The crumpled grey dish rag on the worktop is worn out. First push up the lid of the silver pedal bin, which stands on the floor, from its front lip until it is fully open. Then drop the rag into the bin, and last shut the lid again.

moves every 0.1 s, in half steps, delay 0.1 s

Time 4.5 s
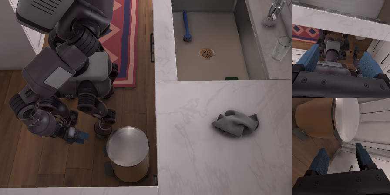C558 R416882415585553493552415495063e370771406 L522696509500600501501501400094e523675591

R573554478
R573556478
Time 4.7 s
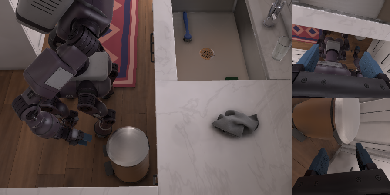C558 R423888413585552492552415496063e375779406 L522696509500600501501501400094e523675591

R575552480
R568548483
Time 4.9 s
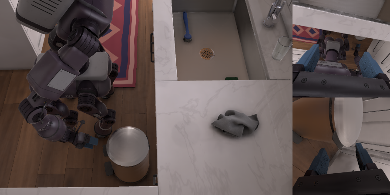C558 R430892411585552492552415496063e378782406 L522696509500600501501501400094e523675591

R560542487
R550532492
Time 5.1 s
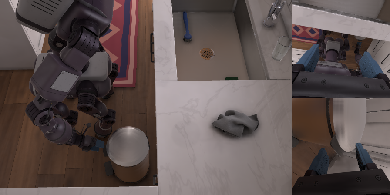C558 R439899408585552492552415496063e386790406 L522696509500600501501501400094e523675591

R537506496498500499500
R523478501497500497500
